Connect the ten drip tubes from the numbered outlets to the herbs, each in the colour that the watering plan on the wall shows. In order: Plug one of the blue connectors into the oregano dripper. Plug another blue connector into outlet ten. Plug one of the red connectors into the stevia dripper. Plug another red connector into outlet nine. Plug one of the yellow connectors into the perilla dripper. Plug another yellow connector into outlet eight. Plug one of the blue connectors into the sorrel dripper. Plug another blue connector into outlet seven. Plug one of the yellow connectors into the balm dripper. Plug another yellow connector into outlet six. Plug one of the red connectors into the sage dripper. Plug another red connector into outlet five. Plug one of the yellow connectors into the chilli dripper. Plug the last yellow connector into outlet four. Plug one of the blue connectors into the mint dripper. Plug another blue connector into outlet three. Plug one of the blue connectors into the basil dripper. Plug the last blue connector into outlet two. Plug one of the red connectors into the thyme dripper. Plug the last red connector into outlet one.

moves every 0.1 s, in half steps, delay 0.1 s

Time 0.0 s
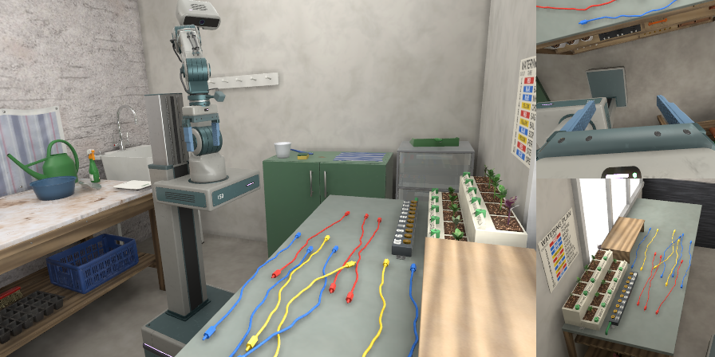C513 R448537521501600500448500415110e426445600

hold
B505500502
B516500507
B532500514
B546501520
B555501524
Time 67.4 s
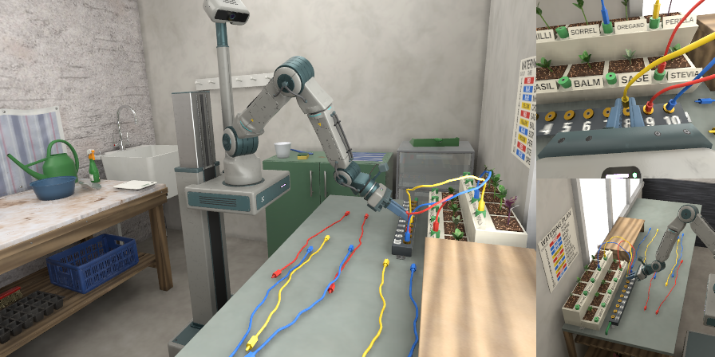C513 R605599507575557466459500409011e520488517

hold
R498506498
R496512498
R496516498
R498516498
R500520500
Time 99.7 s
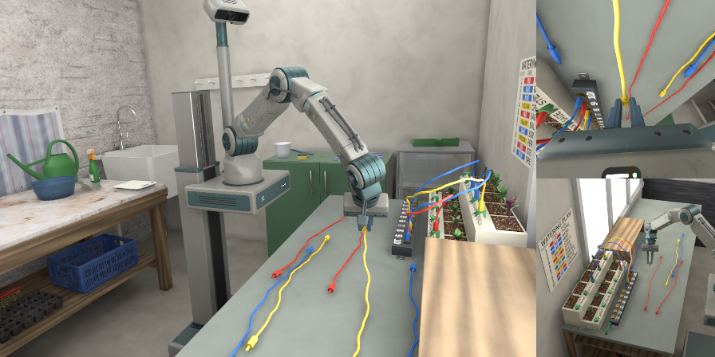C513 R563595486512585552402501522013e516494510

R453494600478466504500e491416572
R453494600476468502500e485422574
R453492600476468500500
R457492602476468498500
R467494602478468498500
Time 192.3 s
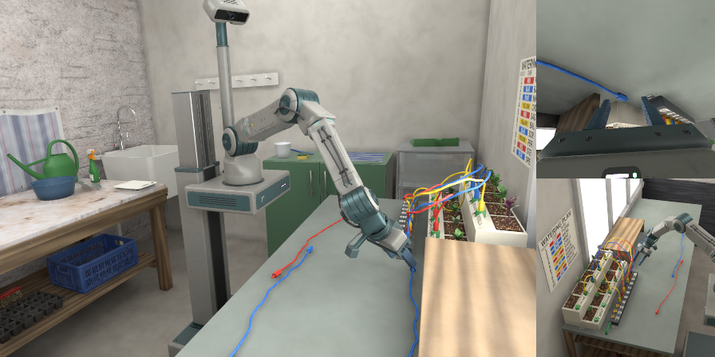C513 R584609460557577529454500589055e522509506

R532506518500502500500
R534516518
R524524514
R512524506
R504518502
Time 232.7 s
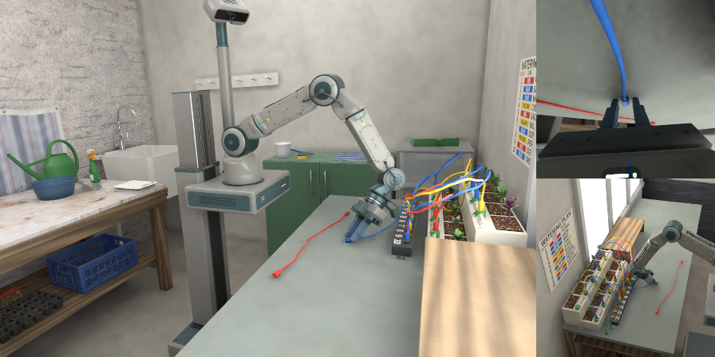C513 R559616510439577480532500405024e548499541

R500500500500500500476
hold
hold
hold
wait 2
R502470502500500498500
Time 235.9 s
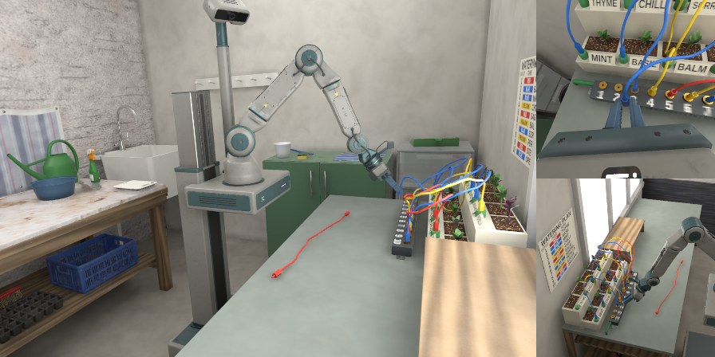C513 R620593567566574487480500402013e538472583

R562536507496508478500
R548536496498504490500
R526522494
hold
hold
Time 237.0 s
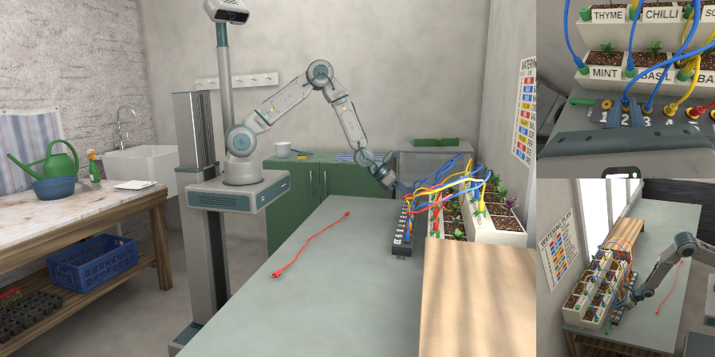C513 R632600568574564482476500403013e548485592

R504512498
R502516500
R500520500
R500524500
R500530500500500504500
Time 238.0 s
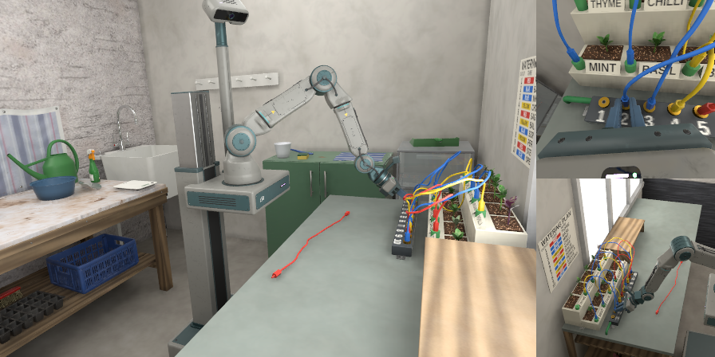C513 R633606568575563481476500403013e552490593

R498500500500500502500
R498498500
hold
hold
hold
R500500500500500500511
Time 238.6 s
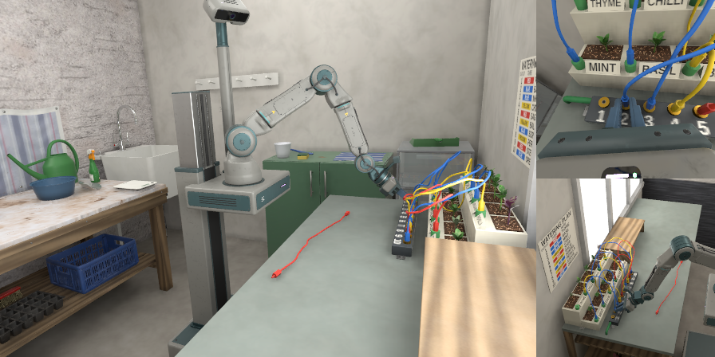C513 R633606568575564481476500403013e551490593

hold
hold
hold
R494498500
R474480504500502502500
R452464508502504504500
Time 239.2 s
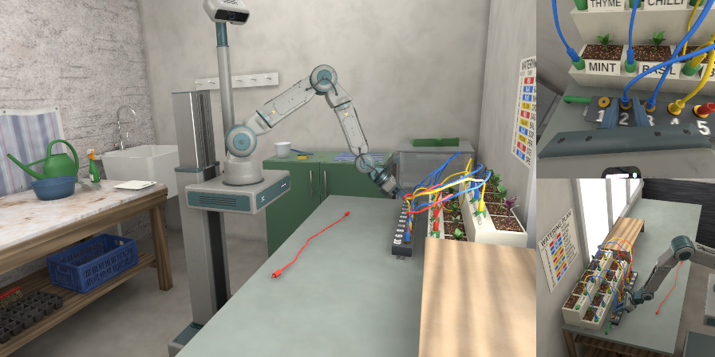C513 R632606568575564481476500403024e551489593

R446462509506512512500
R452474504512522520500
R460484504516526524500
R462488500518526522500
R462492498522526522500
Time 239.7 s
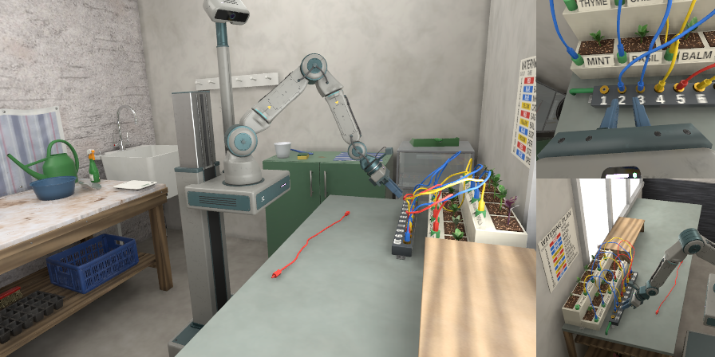C513 R621598570564574478463504407024e542478596

R464494496524526520500
R464496496524526518500
R464496496526526514500
R464498496526526512500
R464500494526526512500
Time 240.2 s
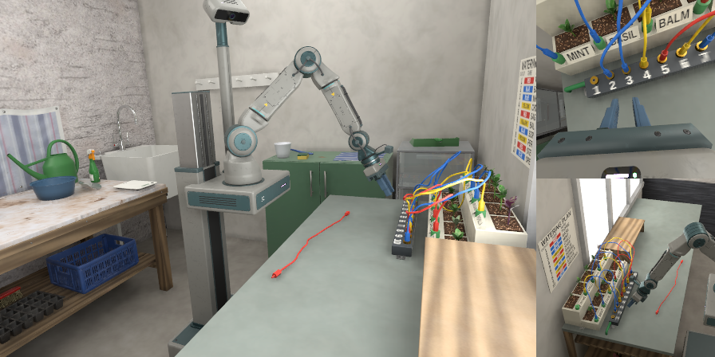C513 R611597570546587483442515420024e537472593

R464502496528526510500
R466502496528528510500
R466502494526528510500
R466502496524528508500
R464500494524530508500
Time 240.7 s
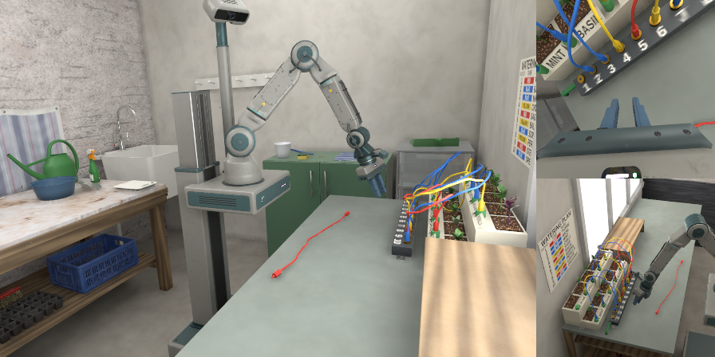C513 R602597568536593495423526442024e534468582

R464502494524530510500
R466502496524530510500
R466502496524530510500
R464502494522530512500
R466502496522528512500
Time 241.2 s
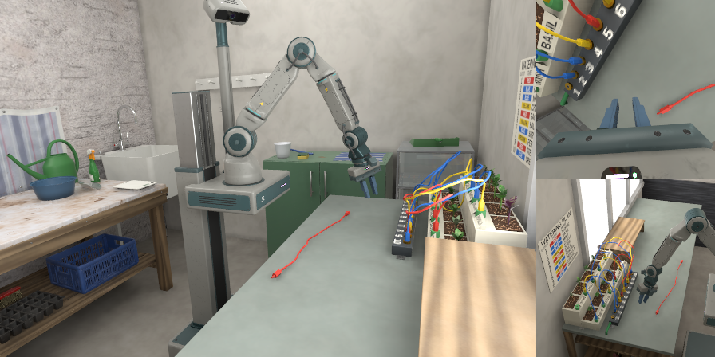C513 R593598567529596507409529472024e531466573

R466502496522528512500
R464502494524530512500
R464502496524528514500
R466502498526526514500
R466504496526526512500
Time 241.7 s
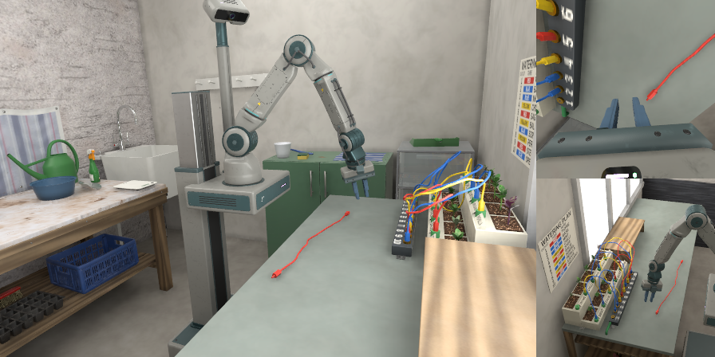C513 R584598566522595520402522502024e529465566

R464504496526528510500
R464504496528528510500
R464506498530526508500
R464510498530526504500
R466512500528526502500
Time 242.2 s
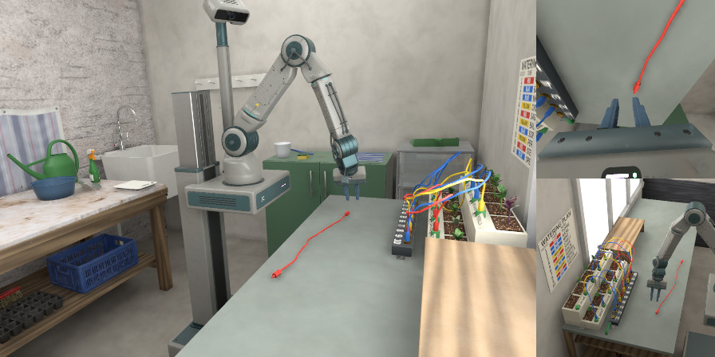C513 R574599565521590539405509530024e527467555

R468518500528526500500
R472526502528524496500
R482538504522520496500
R492542506514514496500
R500530506
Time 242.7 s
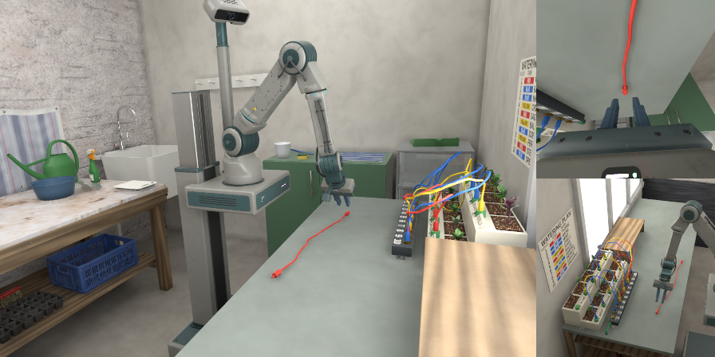C513 R567606565532578553414501551024e526474538

hold
R500500500500500500500
hold
R502502502
R512504518
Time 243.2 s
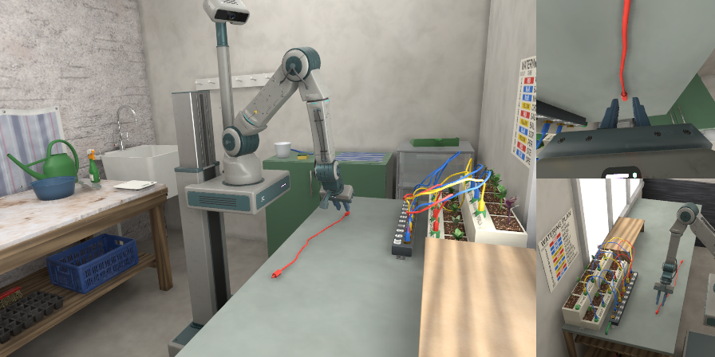C513 R567609566534577554416500554024e527478534

R522510532
R524518532500502500500
R518526522
R508526512
R502520506
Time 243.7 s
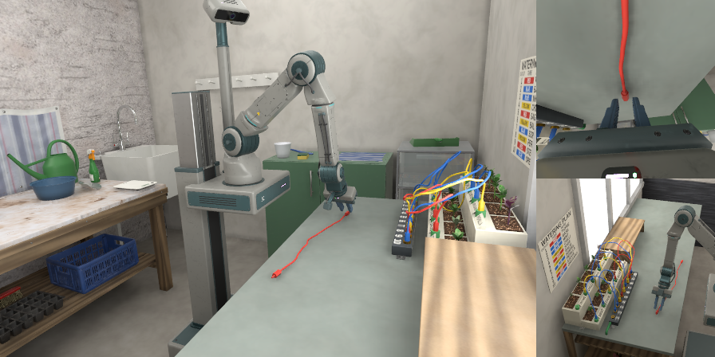C513 R571613572535577554416500554024e532482534

R500510500
hold
hold
R500500500500500500476
hold
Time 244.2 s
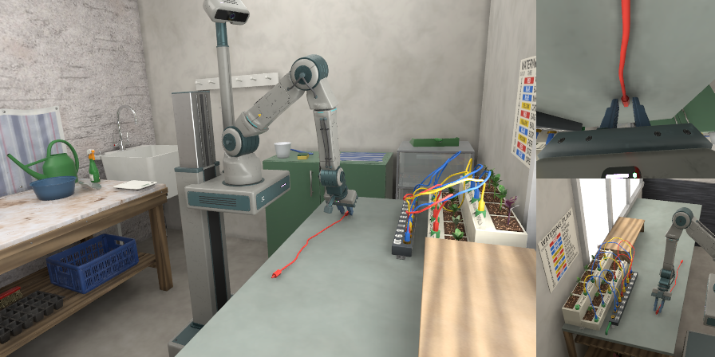C513 R572616573535577554416500554024e533485533

hold
hold
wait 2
R500470500500498500500
R502436504498496502500
R512414516492490504500
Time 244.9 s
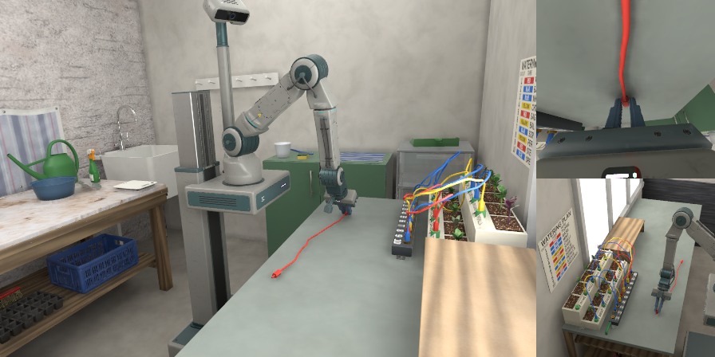C513 R572614573535577554416500554013e532483534

R524414532486484508500
R542430550478478512500
R555452563474474512500
R563472573474472510500
R565482575474474510500
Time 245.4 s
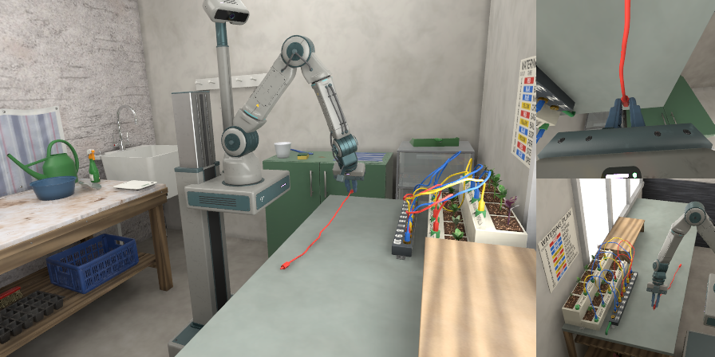C513 R580595582521586547408500540013e528466559

R565486577472474508500
R565488579472474506500
R567488577472472504500
R567486577472472504500
R567486577472472502500
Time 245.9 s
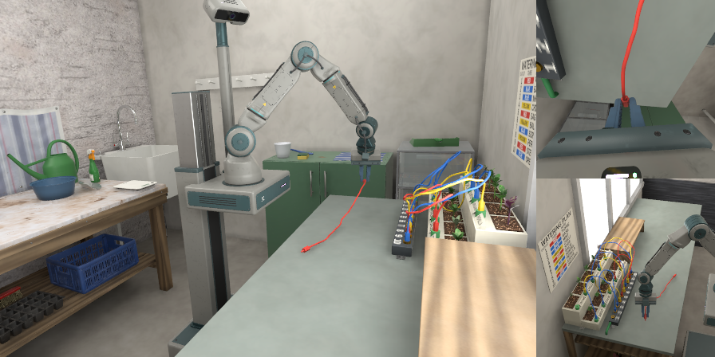C513 R597591603504596528401500516013e535469587

R565488579470474500500
R565488577470474498500
R567486577472472496500
R569482573472472496500
R571476561472472494500
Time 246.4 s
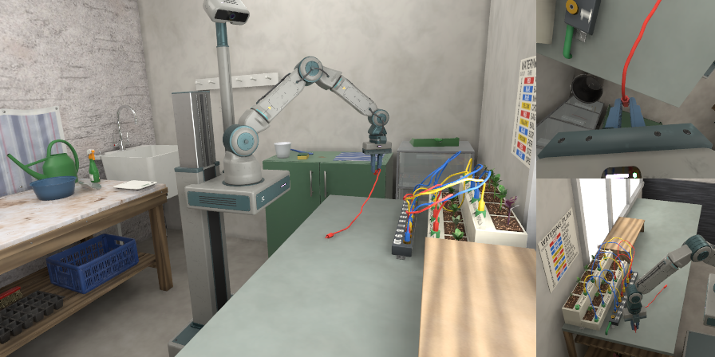C513 R614587623500600502400500491013e540482611

R568464517474472494500
R560454469474472492500
R545450432474472490500
R533454420474472488500
R535460416474472488500
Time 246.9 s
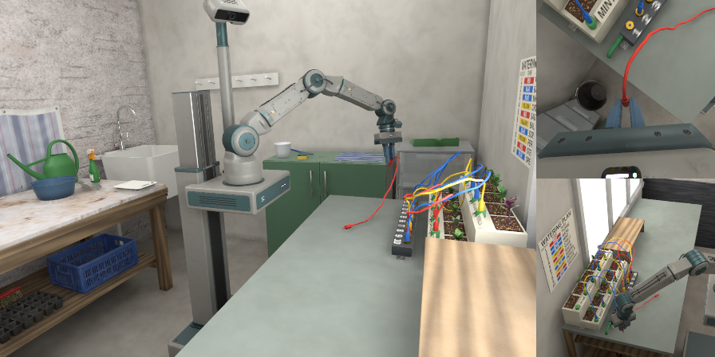C513 R630577624507597479406500466013e544491618

R545466416474474488500
R561474423476474486500
R571480429476472484500
R579488437476472482500
R583492441478472482500
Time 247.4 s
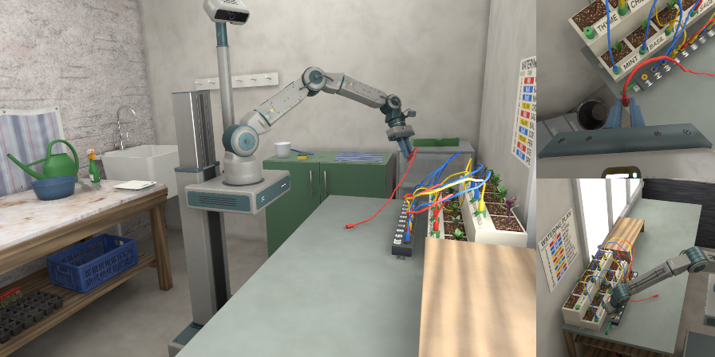C513 R643569604526589462417500445013e545490616

R585494445478472480500
R585494443480472480500
R585494443480472478500
R587496443482472478500
R587508441486476480500
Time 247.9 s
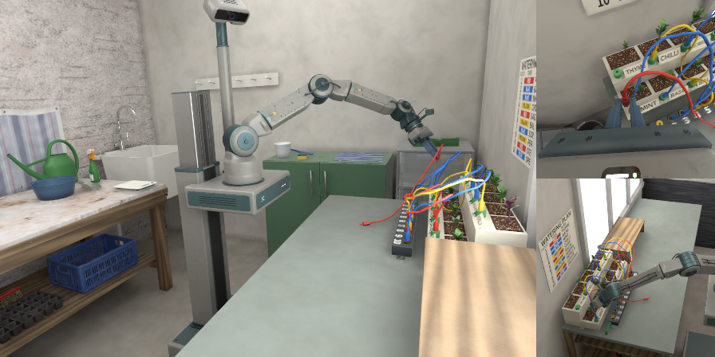C513 R665567588550574455433500426013e551499612

R585522441490482484500
R568532453494488490500
R544534472
R520520488
R506510496
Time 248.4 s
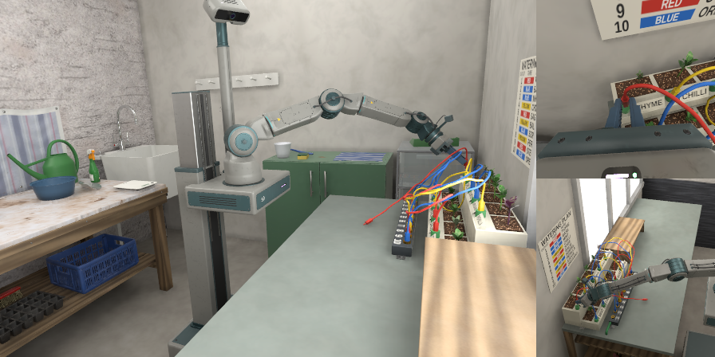C513 R683572576563564456444499417013e560514602

hold
hold
hold
hold
R500498500
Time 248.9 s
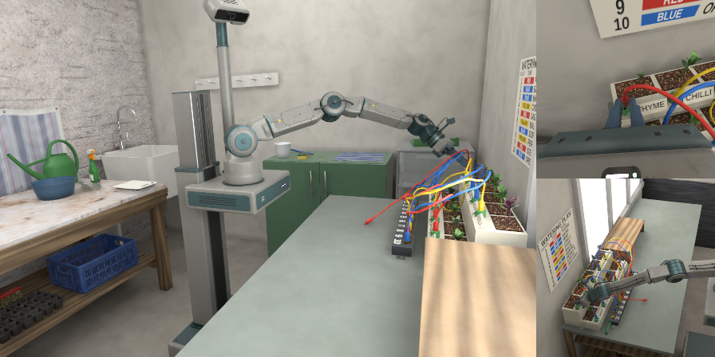C513 R684574575564564457444500417013e561515602

hold
R500502504
R500506506
R500510506
R500512502
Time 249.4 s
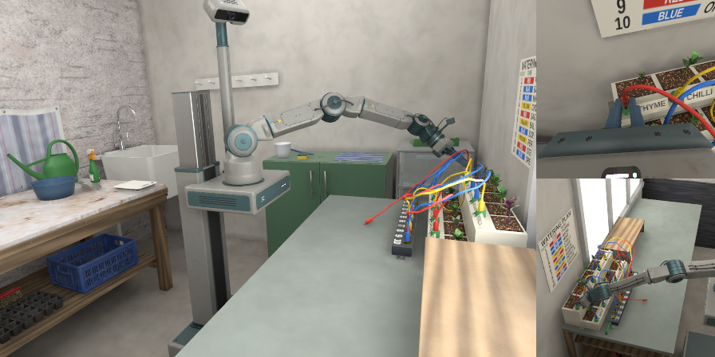C513 R684574576564564457444500417013e561516602

R500516500
R500522500
R500528500502500502500
R500534500504500504500
R500530500
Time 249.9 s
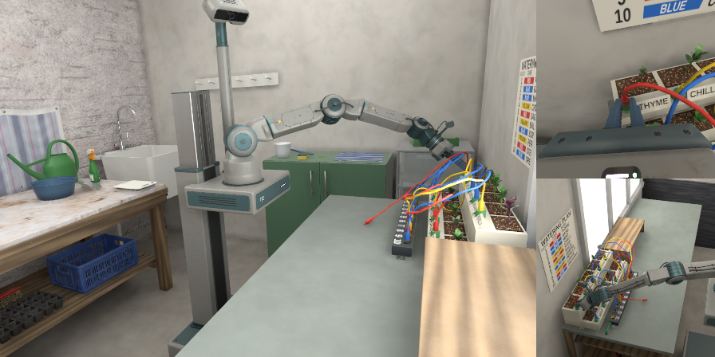C513 R684577576564563457444500417013e562518602

R500526500
R500510500500500502500
R500502500
R500498500500500500500
R500496500
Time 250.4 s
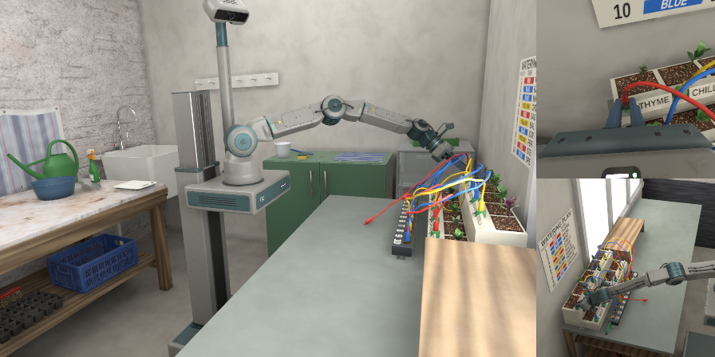C513 R684579576564564457444500417013e562519602

hold
hold
hold
R500498500500500500511
hold
hold
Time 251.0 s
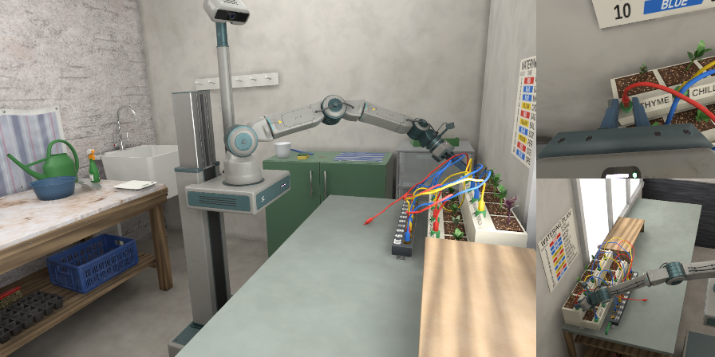C513 R684578576564564457444500417024e562518602

hold
R496498502
R480478512
R460456526
R434446545504500508500
R419454555510500516500
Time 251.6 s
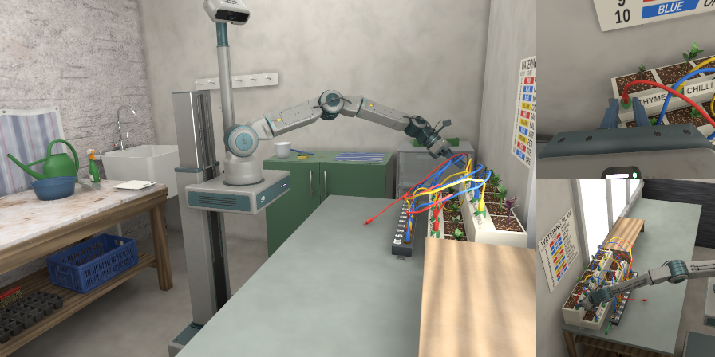C513 R681574579564564457444500417024e559511606

R409472561516500524500
R403490565520500532500
R401502567522500536500
R401506565522500536500
R397508561522500534500
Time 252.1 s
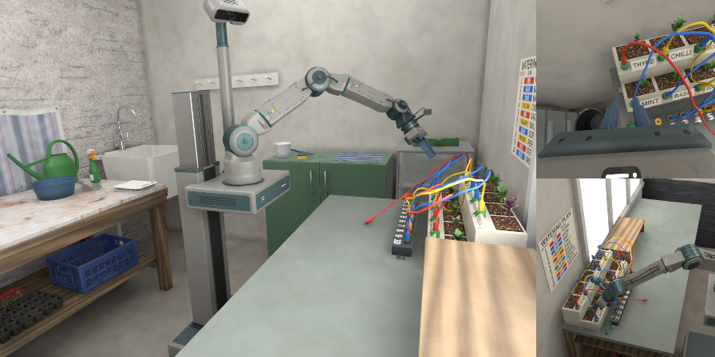C513 R658568595549581467444500417024e547489609

R394510551522500534500
R394512515522502536500
R400516477522500536500
R415518439522498534500
R431518417522494534500
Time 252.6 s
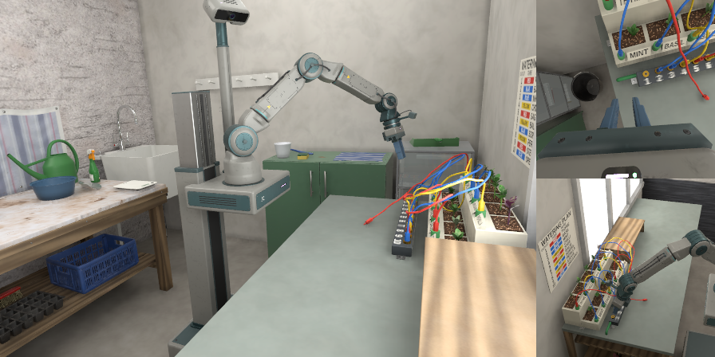C513 R631571602523596485444500417024e539476601

R443518411520488534500
R449518412518482532500
R449516414516478530500
R451514414514478530500
R451514416514478532500
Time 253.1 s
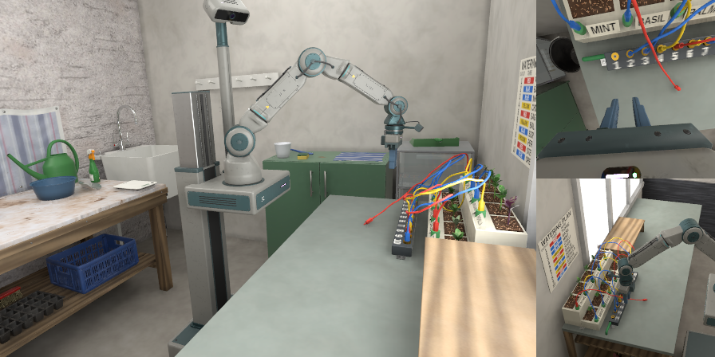C513 R616575580496600502455500411024e541474581

R451516418512478532500
R451516418510478532500
R451516416508478532500
R453526420508478532500
R455540426506478532500
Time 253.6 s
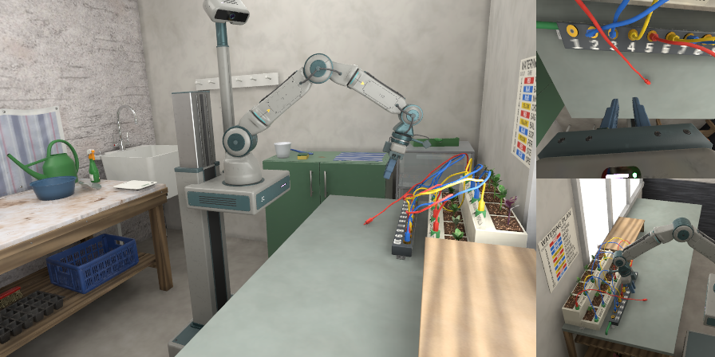C513 R603579559468594509474500403024e545482566

R461560442504476532500
R470576458504478532500
R478592478502478530500
R486596490500478524500
R492584498500484514500
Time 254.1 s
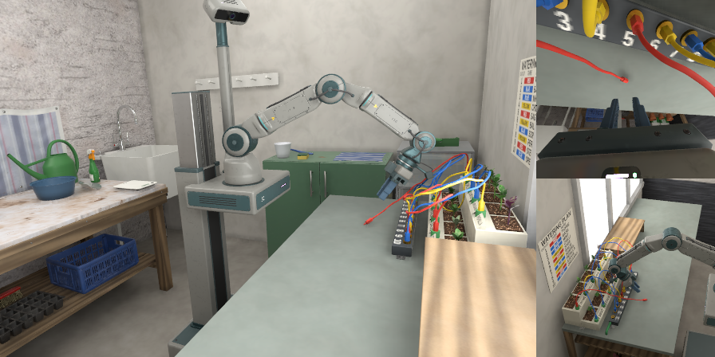C513 R594596545441581504494500400024e556501560

R496562500500492506500
R498534500
hold
hold
hold
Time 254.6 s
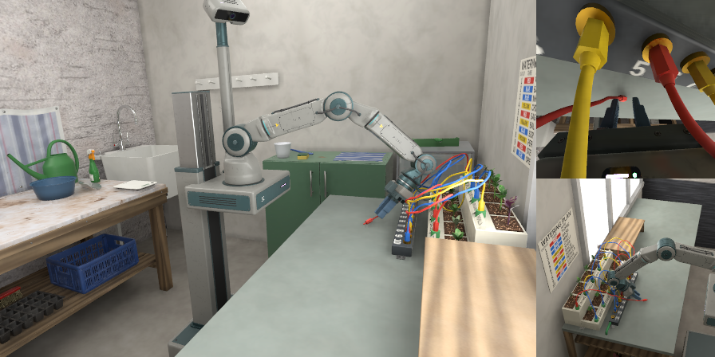C513 R593610545436577499502500400024e561513560

hold
hold
hold
hold
R498500500
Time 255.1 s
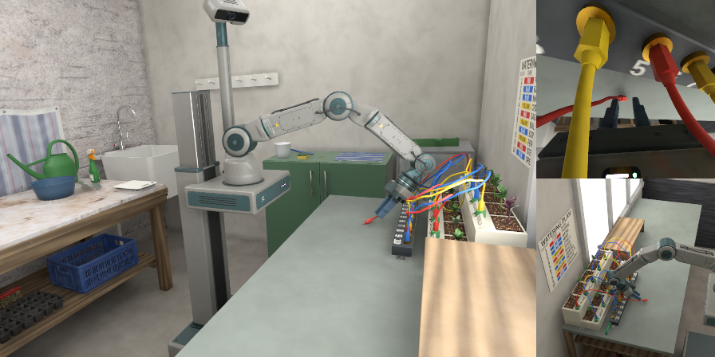C513 R593609545436577499502500400024e560512561

R490502500500492492500
R484502502502484484500
R480500504502478478500
R480502504504474476500
R478502504506472474500
